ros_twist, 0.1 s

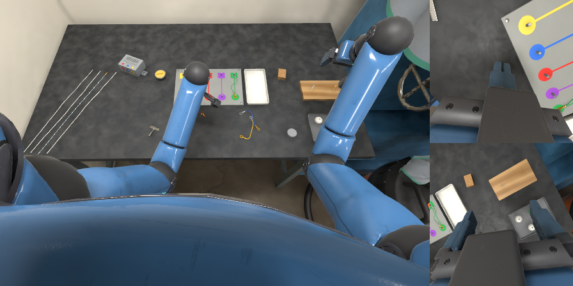R 629 -291 265, 51 -7 -86, -14 -99 0, 94. L 526 188 68, 12 23 -96, 89 -45 0, 3. Camera 88 10 762, 40 7 -92, 17 -98 0

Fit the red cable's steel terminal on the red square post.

right_twist: {linear: {x: 0.000, y: 0.000, z: 0.000}, angular: {x: 0.00, y: 0.00, z: 0.00}}
right_gripper: {position: 0.094}
left_twist: {linear: {x: 0.208, y: -0.043, z: 0.080}, angular: {x: -0.07, y: -0.11, z: -1.43}}
left_gripper: {position: 0.000}
